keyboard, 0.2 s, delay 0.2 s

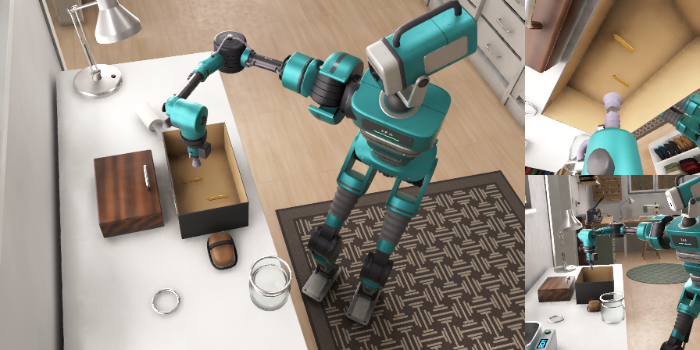R -143 1123 950, 0 100 0, 41 0 91, 40. Camera 1269, 3 77 63, 100 -3 0

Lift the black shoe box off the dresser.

> d1 f43 x40
